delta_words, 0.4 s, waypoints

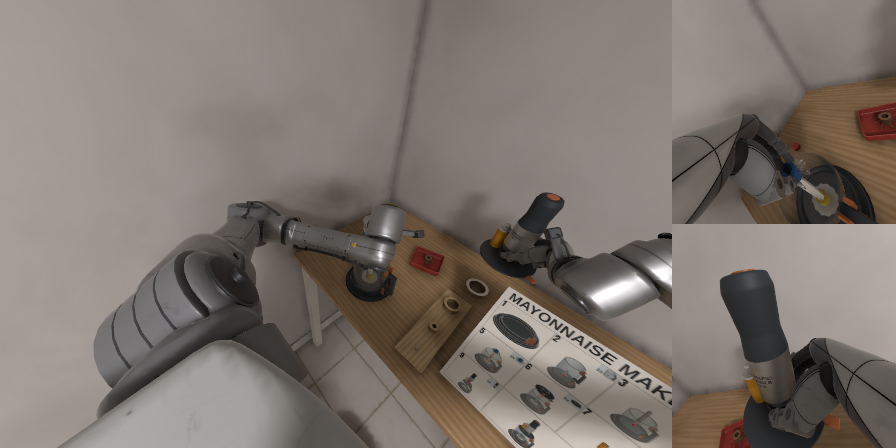R 438 429 391, -26 69 68, 93 -2 37, 37, tips 14 23 134, 26 75 136, 7 77 135, -11 47 60. L 121 535 514, -1 100 7, 4 7 -100, 16, tips 16 -33 134, 25 -66 135, 7 -65 135, -11 -46 60. Base. Camera 724, 0 65 76, 100 0 0

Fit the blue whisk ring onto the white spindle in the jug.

R up 2 near 1 close 15t501537487i497481495m500480492r500499500 L left 2 down 10 near 3 close 15t497480493i498511496m500507498r500500500 B500500500
